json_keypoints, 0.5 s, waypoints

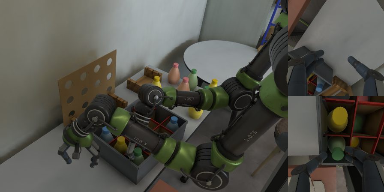R 439 167 133, -1 -3 -100, -5 -100 3, 44, tips 0 -31 145, 12 30 147, -12 30 146. L 559 340 185, 0 0 -100, 87 49 0, 60, tips 0 39 146, 12 -38 147, -12 -38 146. Base. Camera 170 751 898, 32 -72 -62, -88 -47 8
{"right": {"points": [439.9, 170.2, 252.8, 440.3, 198.3, 131.9, 436.9, 134.8, 133.8], "thumb": [0.0, -30.8, 145.1], "index": [11.5, 29.8, 146.5], "middle": [-11.5, 29.9, 146.5]}, "left": {"points": [558.7, 340.3, 305.4, 593.5, 359.4, 185.4, 523.8, 320.7, 185.5], "thumb": [0.0, 38.8, 145.6], "index": [11.5, -38.2, 146.6], "middle": [-11.5, -37.9, 146.5]}, "base": [0.0, 0.0, 0.000]}

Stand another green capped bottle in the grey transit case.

{"right": {"points": [478.3, 51.4, 287.7, 482.6, 80.9, 167.1, 471.3, 17.6, 168.4], "thumb": [0.0, -31.4, 145.2], "index": [11.5, 30.8, 146.5], "middle": [-11.5, 30.3, 146.4]}, "left": {"points": [558.7, 340.2, 305.4, 593.6, 359.5, 185.4, 523.5, 320.5, 185.5], "thumb": [0.0, 38.7, 145.6], "index": [11.5, -37.6, 147.2], "middle": [-11.5, -37.7, 147.1]}, "base": [0.1, 0.2, 0.000]}
